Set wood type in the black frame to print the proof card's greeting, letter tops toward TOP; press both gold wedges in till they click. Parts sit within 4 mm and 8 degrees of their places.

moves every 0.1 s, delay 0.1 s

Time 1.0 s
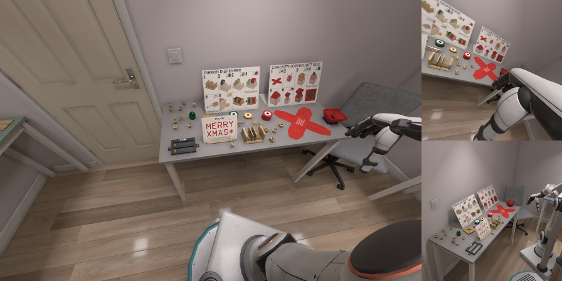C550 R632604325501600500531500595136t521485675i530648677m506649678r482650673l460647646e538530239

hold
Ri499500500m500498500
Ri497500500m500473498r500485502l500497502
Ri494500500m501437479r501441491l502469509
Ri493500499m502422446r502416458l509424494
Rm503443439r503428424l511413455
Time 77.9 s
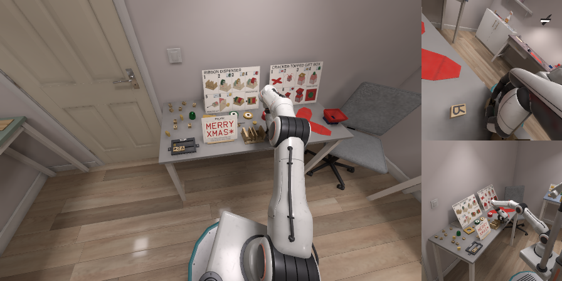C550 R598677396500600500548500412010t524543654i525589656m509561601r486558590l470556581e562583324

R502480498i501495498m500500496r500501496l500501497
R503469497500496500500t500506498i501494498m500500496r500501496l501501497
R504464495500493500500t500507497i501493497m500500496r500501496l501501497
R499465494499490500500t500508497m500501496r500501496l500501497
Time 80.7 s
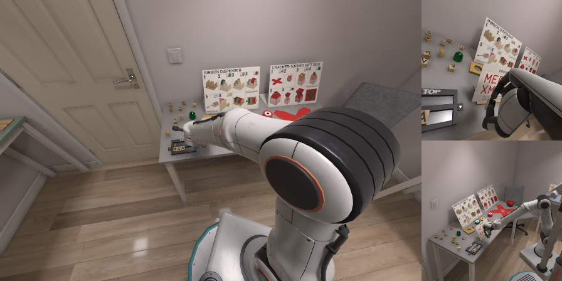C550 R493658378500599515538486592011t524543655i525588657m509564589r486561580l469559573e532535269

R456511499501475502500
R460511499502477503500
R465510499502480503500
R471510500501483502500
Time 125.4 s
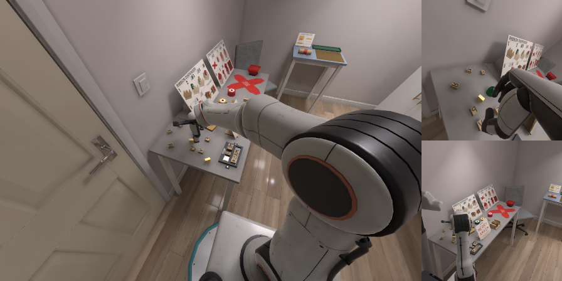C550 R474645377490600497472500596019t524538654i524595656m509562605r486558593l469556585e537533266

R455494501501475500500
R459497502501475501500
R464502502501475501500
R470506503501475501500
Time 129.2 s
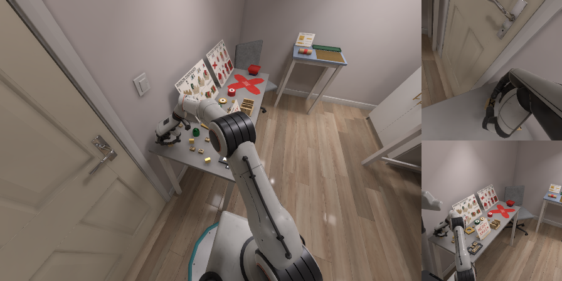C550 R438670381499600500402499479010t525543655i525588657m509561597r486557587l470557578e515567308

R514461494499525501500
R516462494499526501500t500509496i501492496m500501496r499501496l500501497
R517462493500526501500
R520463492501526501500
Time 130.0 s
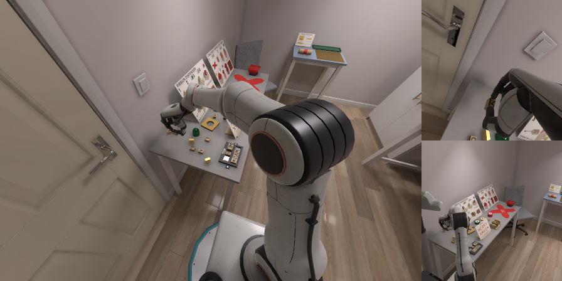C550 R454638377495600501416495554011t524543655i525588657m509564590r486560580l469559573e532537277

R542469488501525499500
R546473487500524499500
R549477487500524499500
R551483488500524498500
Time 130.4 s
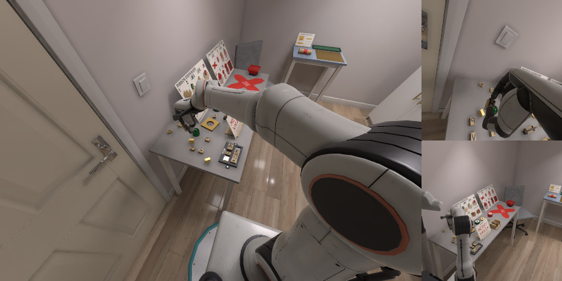C550 R471625373493600504442493581012t524543655i525588657m509564589r485561579l469559572e542531258

R552488488500525498500
R550493488500526498500
R546498489500526498500
R540504490500526498500
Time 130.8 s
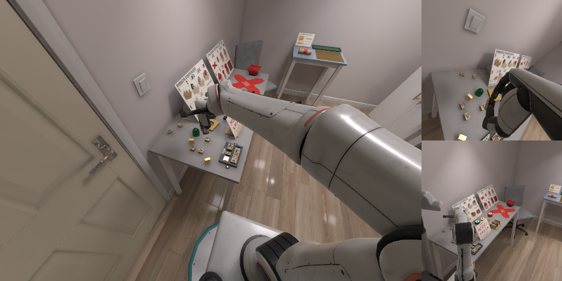C550 R489620369493600506472492596012t524543655i525588657m509564589r485561579l469559572e549529242

R535508491500527497500
R529511493500527497500
R524513495501526497500
R520515496501526497500
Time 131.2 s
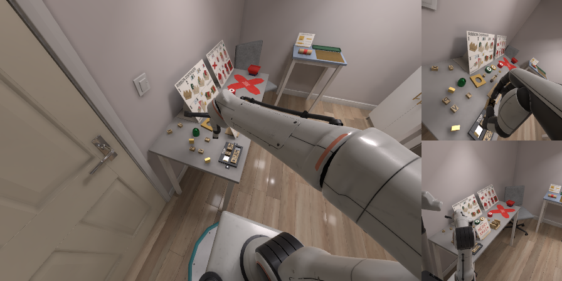C550 R507623364495600509516492598012t524543655i525588657m509564589r485561579l469559572e552530236

R517517497501527498500
R514518498501527498500
R512520498500527498500
R510520498500526498500
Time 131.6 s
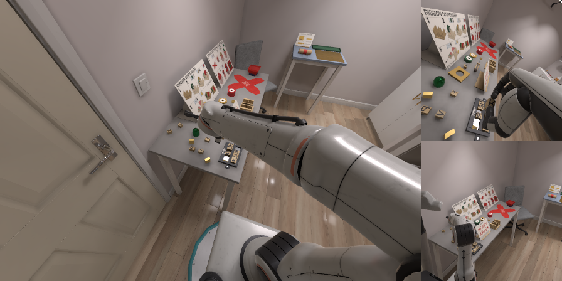C550 R514629363499599511549491587012t524543655i525588657m509564589r485561579l469559572e549529242

R509521498500526497500
R508522498500527497500
R506523499500527498500
R505523499500527499500
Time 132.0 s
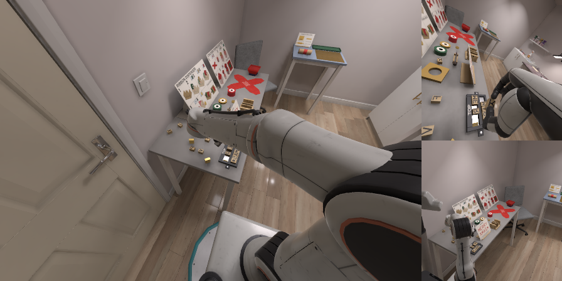C550 R518638362505599511578489561012t524543655i525588657m509564589r485561579l469559572e541530255

R505523499500527499500
R504524500500526498500
R504525500499526498500
R503524500499525499500
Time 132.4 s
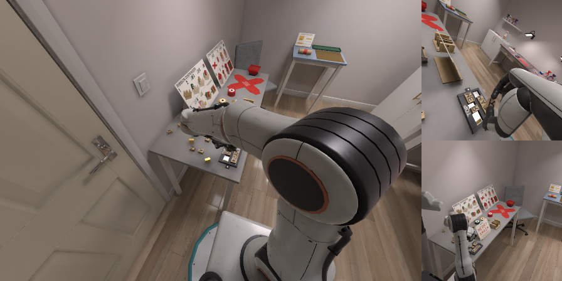C550 R521649362511599509597488520012t524543655i525588657m509564589r485561579l469559572e531535271

R503523500500524499500
R503521499500521499500
R503518499500518499500
R502515499500515500500
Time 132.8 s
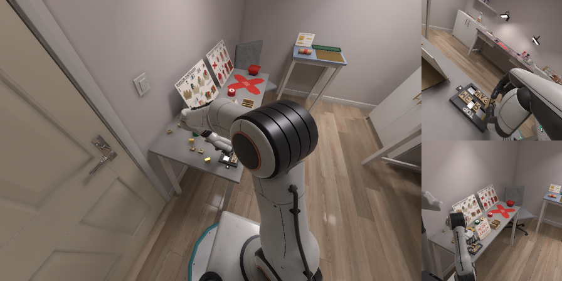C550 R522660361515599504598485484012t524543655i525588657m509564589r485561579l469559572e524543285

R502514500500513500500
R502513500500509500500
R501512499500505500500
R501507499500503501500
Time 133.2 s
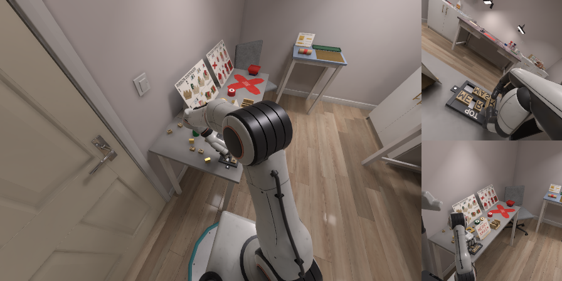C550 R523666361517599500592484465012t524543655i525588657m509564589r485561579l469559572e521549293

hold
hold
hold
R500499499
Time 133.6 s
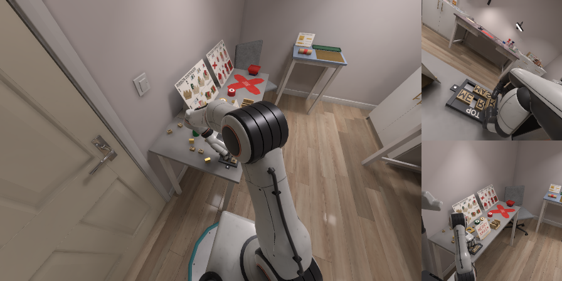C550 R523668361516599500591485462012t524543655i525588657m509564589r485561579l469559572e521550295

R500501498
R499503498
R499505498
R499505498501500500500
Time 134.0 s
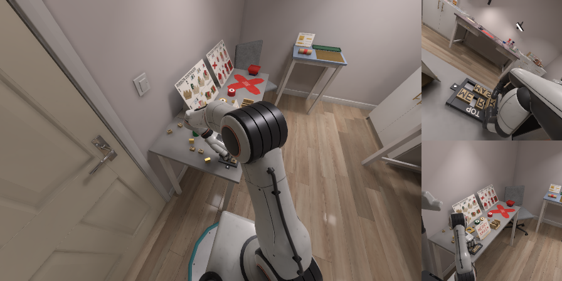C550 R523670361516599500592485463012t524543655i525588657m509564589r485561579l469559572e521551295

R499504499
R499503500
R498503500
R498503500
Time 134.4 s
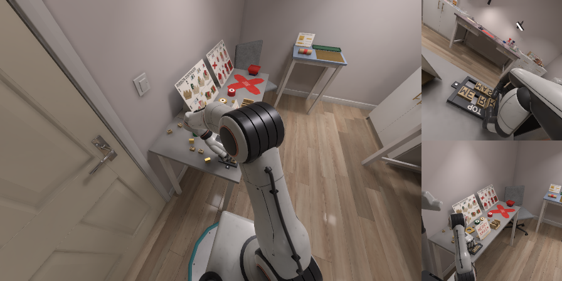C550 R522672361516599501592485462012t524543655i525588657m509564589r485561579l469559572e520551295

R500502500502500504500
R501503500503500508500
R503502501503500508500
R503501503502500506500
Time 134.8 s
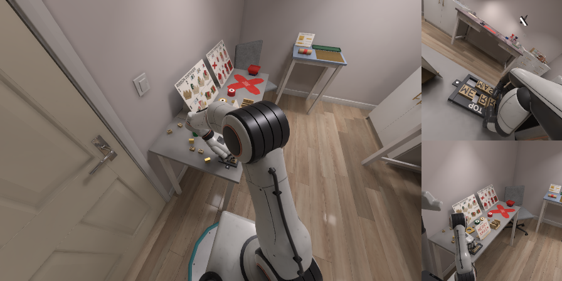C550 R522673361509600503592492462011t524544655i525589657m509564589r485561579l469559572e521550295

R503500504502500505500
R504500504502500504500
R504500504502500504500
R504500504
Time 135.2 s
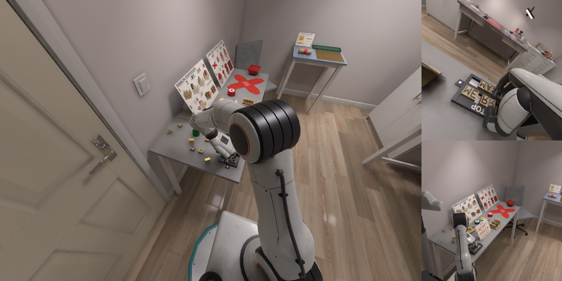C550 R523674363503600505592499462011t524544655i525589657m509564589r485561579l469559572e524548293

R503499504
R503500505
R503500505
R503500504
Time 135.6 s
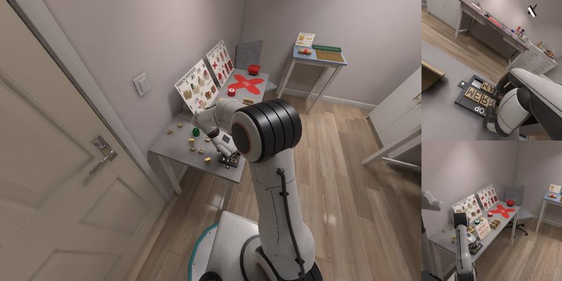C550 R524674366501600506592501462011t525544655i525589657m509564589r485561579l469559572e525548294

R502500503
R501501502
R501501501
R501500500
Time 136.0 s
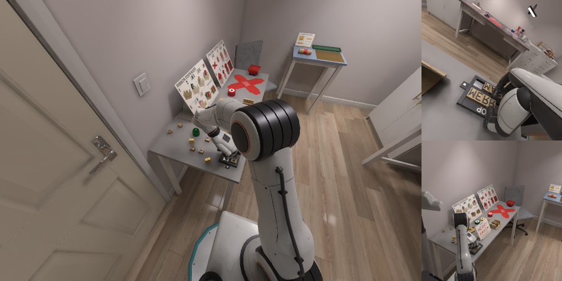C550 R524675367502600506592501462011t524544655i525589657m509564589r485561579l469559572e525549295

hold
hold
hold
hold
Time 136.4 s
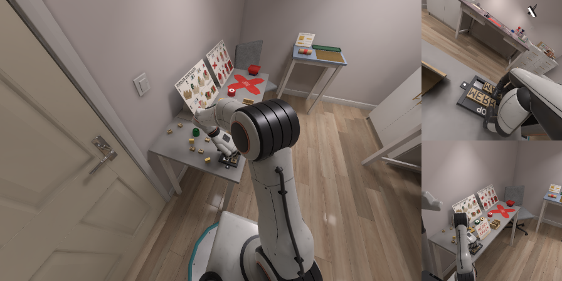C550 R524675367502600506592501462011t524544655i525589657m509564589r485561579l469559572e525549295

R501500499t501505498i501495499
Rt500501500i500499500
Rt500499500i500501500
R500499499t500498500i500502500
R500497499t500497500i500503500
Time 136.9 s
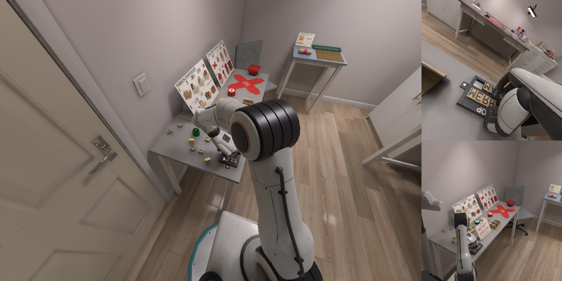C550 R524675367502600506592501462012t523543655i525589657m509564589r485561579l469559572e525549295

R501495499500499500500t500497500i499504500
R501490499500497500500t500497500i499504500m500499505r500498503l501498503
R500485500499495500500m500499508r501496505l500499505
R500483502499490500500m500499508r500497509l501497508
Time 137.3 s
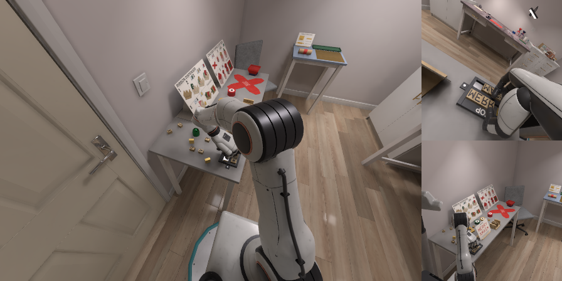C550 R524672367501600506594501465017t523540655i524593657m509563592r485560581l469558574e526548293

R499484504499484501500t501500499m500500508r500500506
R499484504498479501500m500499507r500500504l500500504
R499483505497476500500m500499506r500500503l501500502
R498484506497474500500m500499504r500500503l501500502
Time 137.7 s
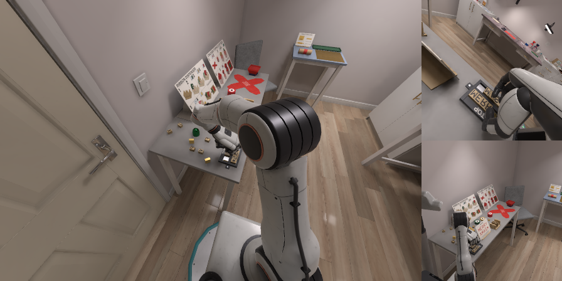C550 R524665369499600503600501490017t524540654i524594657m509562602r486558589l469557581e528544288

R498485506497473500500r500500503l501500502
R498485507498473499500r500500503l500500502
R498485507498474499500l500499502
R496486507498474499500r500499502
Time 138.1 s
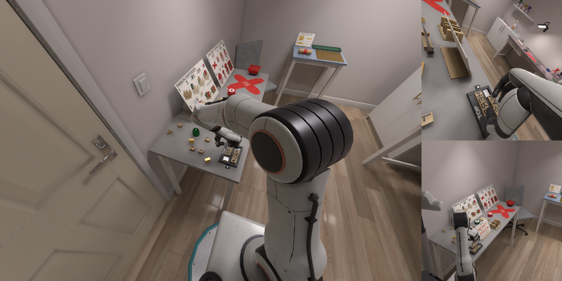C550 R522659372500600498595501531017t524540654i524594657m509561605r486558592l469556583e531539280

R496486507498473499500l501499501
R495486507498473498500
R495486507498474498500
R493486507499474498500
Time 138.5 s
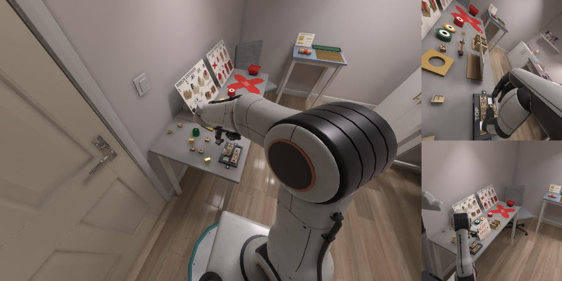C550 R520653375505600494575501567017t524540654i524594657m509561605r486557594l470555585e534535273

R492487507499474499500
R490487508499474498500
R489486509499473498500
R488486509500473498500
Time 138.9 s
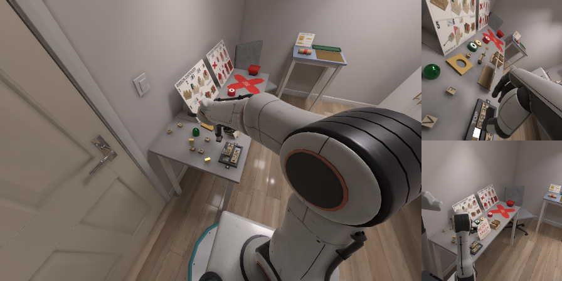C550 R516647379511599494543500590017t524540654i524594657m509561605r486557594l470555585e537533268

R486487510500474498500
R483487511500474498500
R480487512500474498500
R475487514501473499500
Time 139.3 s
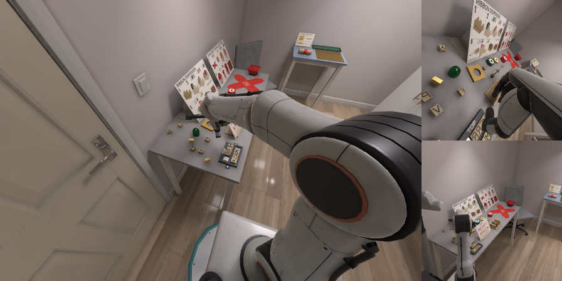C550 R510642384518598499504500600017t524540654i524594657m509561605r486557594l470555585e539532265

R470488515501473499500
R465488517501474498500
R459489519501473499500
R454493520501473499500
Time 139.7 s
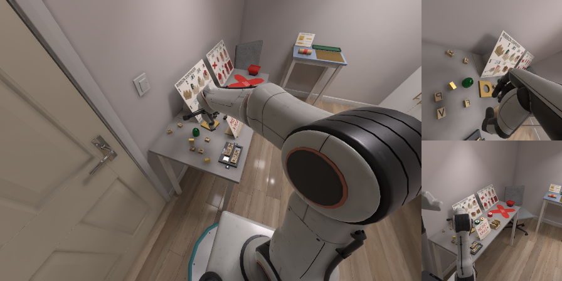C550 R496637391521597508464501593017t524540654i524594657m509561605r486557594l470555585e538533268

R451496521502474499500
R449500521502474500500
R452503518502476501500
R470503510502486502500
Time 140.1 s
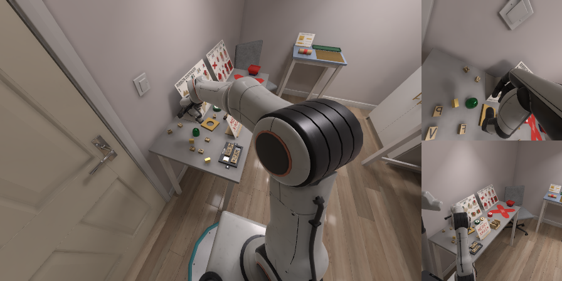C550 R475636401521596518431502572017t524540654i524594657m509561605r486557594l470555585e532538279

R489501503501495502500
R499499499
hold
hold
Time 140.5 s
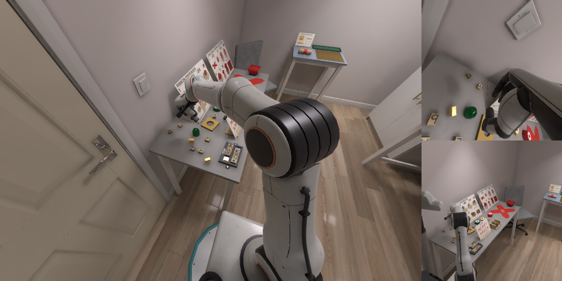C550 R469637403518596520425500566017t524540654i524594657m509561605r486557594l470555585e529541283

hold
hold
R500499498
hold
hold
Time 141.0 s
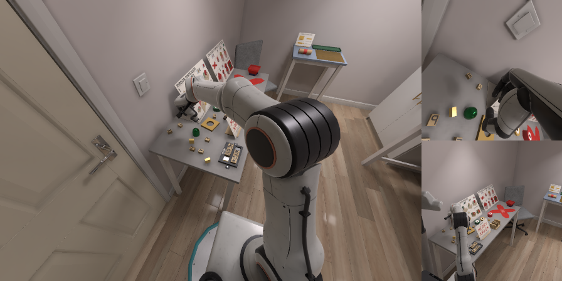C550 R469637403518596520425500566017t524540654i524594657m509561605r486557594l470555585e530541283

hold
R482505505501489499500
R464512510502477499500
R460518511503473499500
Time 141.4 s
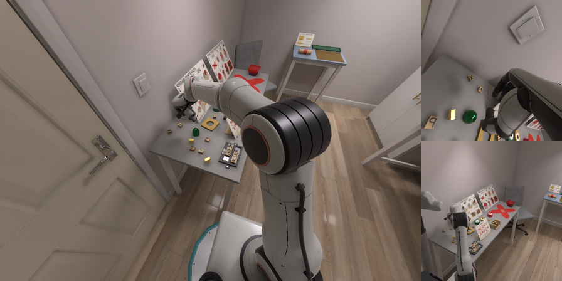C550 R464638404516596523418500557017t524540654i524594657m509561605r486557594l470555585e528542285

R465519509503473500500
R469521507503472500500
R472523505503472501500
R474525504504473502500
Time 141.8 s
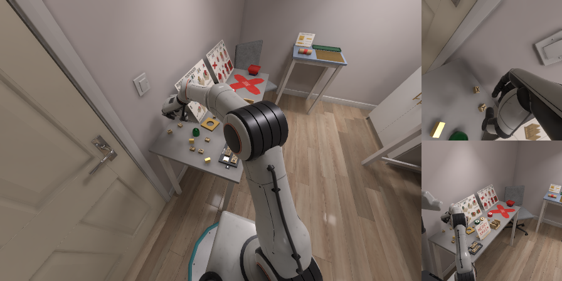C550 R449648408508594532402502520017t524540654i524594657m509561605r486557594l470555585e522552296

R476526503503473502500
R479528503503473502500
R481528502503474502500
R483528501502476502500
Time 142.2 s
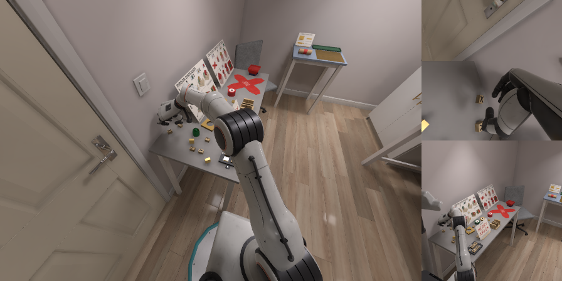C550 R438660410493593537402501480017t524540654i524594657m509561605r486557594l470555585e518565308

R485527501502479502500
R489527501502483502500
R492524501501487502500
R496518500500493501500
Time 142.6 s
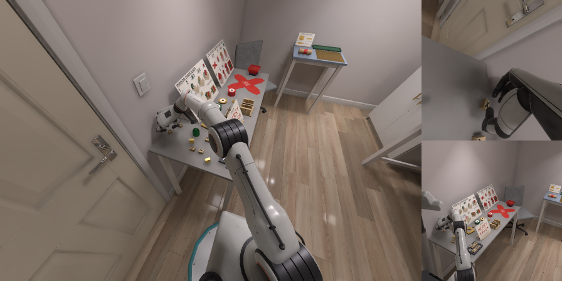C550 R431671411481591536412501452017t524540654i524594657m509561605r486557594l470555585e514581317

R499513499
R500506499
hold
hold
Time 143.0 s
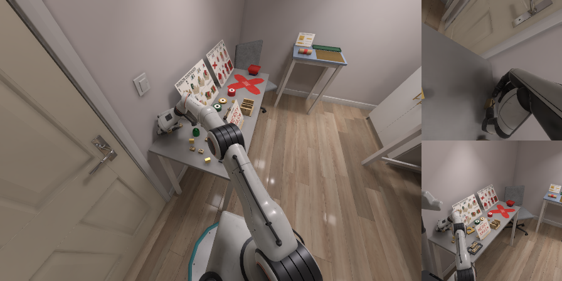C550 R430677411479591535414500449017t524540654i524594657m509561605r486557594l470555585e513588319

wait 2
R501499499500499500500t500502500i500496499
Rt500508500i501494499
Rt500510501
R500498498t500508500i501495500
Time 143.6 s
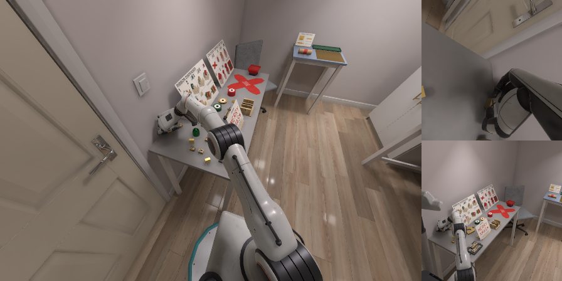C550 R430677411479591535415500448013t524542654i524591656m509561605r486557594l470555585e513589320

Rt500497499i500498499r500500499l500500499
Rt501499497i501495497m500500497r500501497l500501497
Rt501502497i501493496m500499495r500500496l501501496
Rt501502499i501497499r500500496l501501496
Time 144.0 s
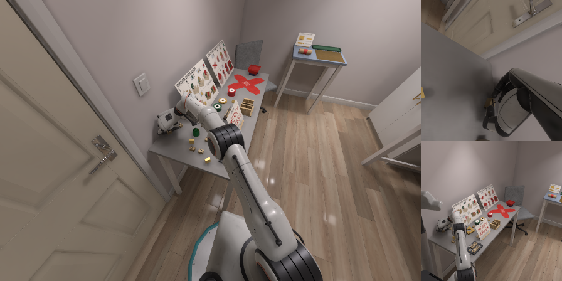C550 R430677411479591535415500448011t524543654i525589656m509561605r486557593l470555584e513589320

R501497499t500504499i500496500m500500495r500500496l501501496
R503491498500501500500t501505499m500500495r500500496
R507483496500503501500t501506499i501495499r500501496l500501497
R516478492498508501500t501507498i501493497m500500496r500501496l500501497
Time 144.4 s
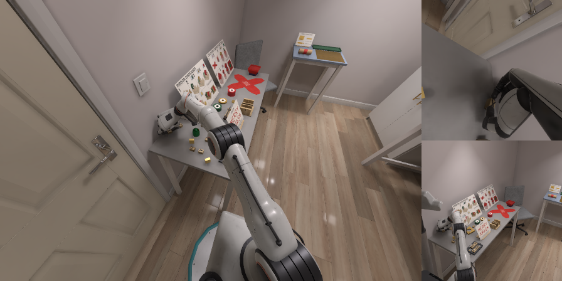C550 R430676411479591535414500448010t524543654i525589656m509561598r486557587l470557579e513588319

R527477488496513500500m500501496r500501496l500501497
R537478483494518501500t500507497i501492497m500501496r500501496l500501497
R543479481493520501500m500501497l500501497
R547481480493521502500m500501497r499501497
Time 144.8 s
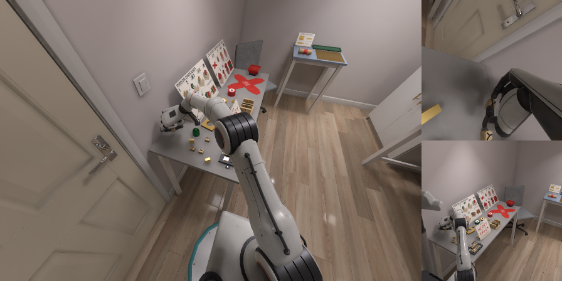C550 R441667407484593534406497465010t525544654i525589657m509562593r486558583l469558575e520569312

R548484480493520502500m500502498r499502498l500501498
R548487480494519502500
R549489481494518502500
R550492482495516502500
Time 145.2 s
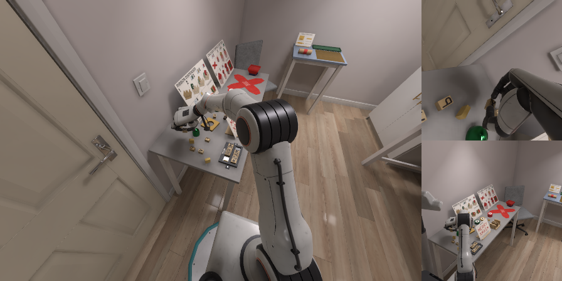C550 R462660399490595529401491497011t524544654i525588657m509564590r486560580l469560572e530551299

R551495483495515502500
R551498483496514502500
R552501484496512501500
R552504485497509501500
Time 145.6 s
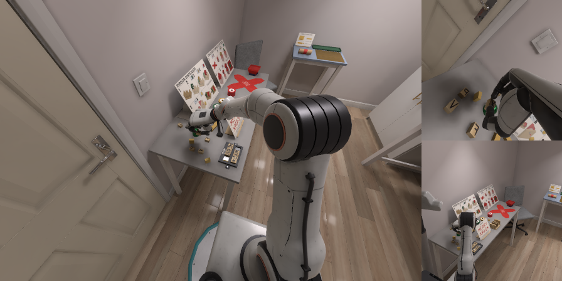C550 R484658391492597525403486521011t524544654i525588657m509564590r486560580l469560572e540542289

R552506485498508501500
R552506485498507501500
R551506486498505500500
R552507486498503500500
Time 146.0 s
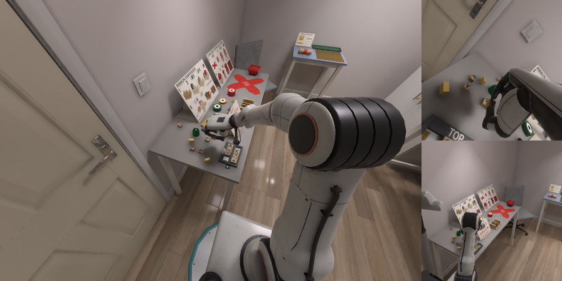C550 R506660385492597523407484534011t524544654i525588657m509564590r486560580l469560572e547538282

R550508485498502500500
R545507487
R539507489
R533507491
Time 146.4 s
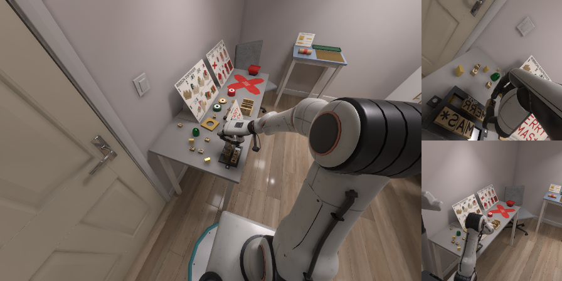C550 R527663379492597522409483538011t524544654i525588657m509564590r486560580l469560572e554537280

R525508493
R516509495
R508509497
R503506499t501505498i501494497m500500499r500501499
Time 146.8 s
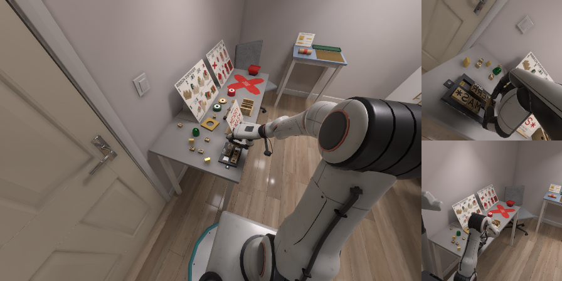C550 R539667376492597522409484538011t524544654i525588657m509564590r486560580l469560572e558538281

Rt501503499i501496498r500501500
Rm500500501r500500501l501499501
Rt500503499m500499502r500500502l501499502
Rm500499503
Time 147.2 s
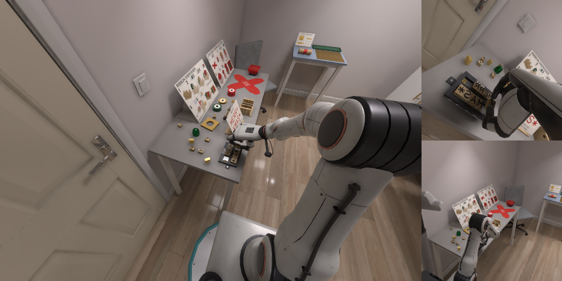C550 R539669376492597521409485538011t525543655i525588657m509564589r486561580l469560572e558539282

R501501499
R501504498
R501505498
R501505499
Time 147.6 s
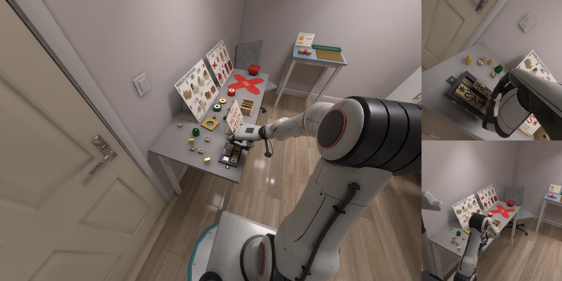C550 R540669376493597521409485538011t525543655i525588657m509563592r486560582l469559574e558539283

R502504499
R503504498
R504502497
R503502498500501499500
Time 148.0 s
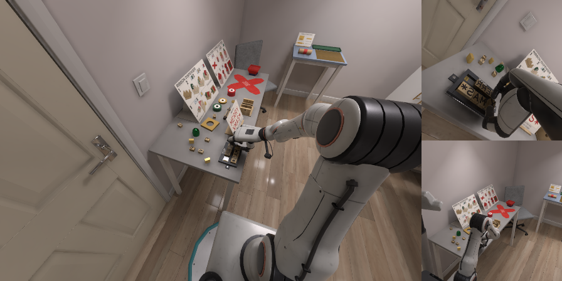C550 R540672376493597521409485538011t525543655i525588657m509563592r486560582l469559574e559540284

R500502499498501495500
R498503500496500491500
R497503502496500490500
R498502504497500492500t500504498
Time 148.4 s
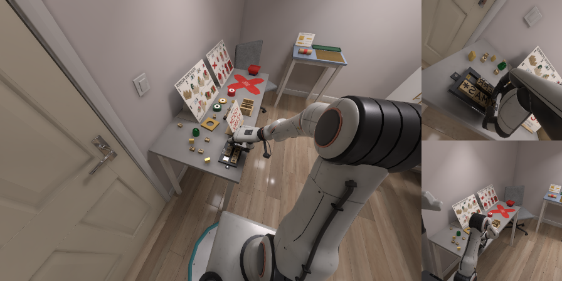C550 R541673376499598518408492539011t525543655i525588657m509563592r486560582l469559574e557539284

R499501504499500495500
R500501503t500505498i500495498m500501499
Rt501506498m500501498r500500499l500500499
R501501500t501507498i501495498r500501498
